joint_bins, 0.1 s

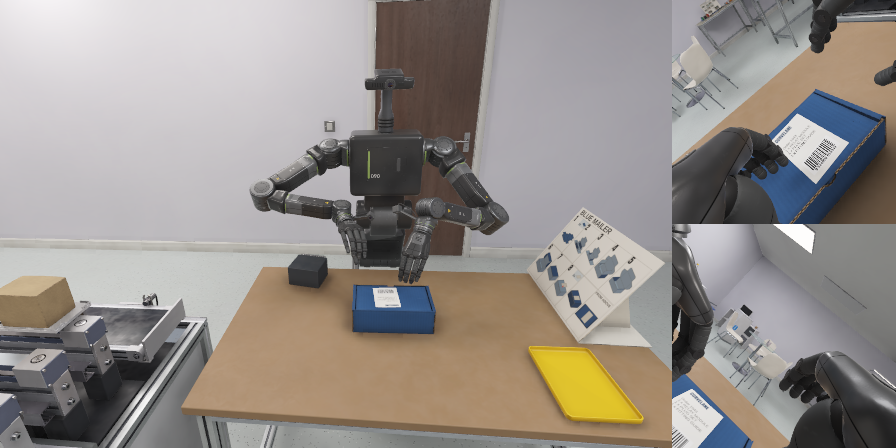R joints 61 50 -91 128 -20 -65 88, 473 -102 192, 65 13 -75, 71 24 66, 63, tips 15 8 125, 21 86 125, 4 86 126, -12 86 122, -27 88 109. L joints 44 30 -53 112 35 -76 45, 458 47 131, -4 -16 -99, -94 33 -2, 63, tips 15 -8 124, 21 -86 125, 4 -86 125, -13 -86 122, -27 -89 109. Torso joints 348. Base. Camera 1514 -89 727, -92 -7 -37, -7 100 -3

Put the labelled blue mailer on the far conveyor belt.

143 128 123 115 160 150 114 166 128 128 128 128 128 128 128 128 128 128 128 128 128 128 128 120 127 132 134 111 119 152 168 128 128 128 128 128 128 128 128 128 128 128 128 128 128 128 128 128 128 128
